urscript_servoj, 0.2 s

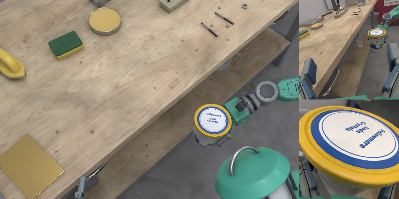R joints 82 88 81 136 -30 -25 101, 360 -226 772, 27 92 -30, 96 -28 0, 102. L joints 139 77 62 142 122 14 -11, 367 155 994, 40 -90 -17, -91 -41 0, 116. Torso joints 72. Camera 140 257 1810, 36 -35 -86, -69 -72 1
servoj([1.4278, 1.5387, 1.4201, 2.3712, -0.5204, -0.4320, 1.7621]) # right
rq_move(31) # right
servoj([2.4263, 1.3439, 1.0812, 2.4834, 2.1336, 0.2518, -0.1860]) # left
rq_move(0) # left
set_torso([0.072])

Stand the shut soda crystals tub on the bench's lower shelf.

servoj([1.4131, 1.5425, 1.4509, 2.3748, -0.5320, -0.4385, 1.7870]) # right
rq_move(65) # right
servoj([2.4320, 1.3402, 1.0877, 2.4780, 2.1430, 0.2579, -0.1841]) # left
set_torso([0.048])
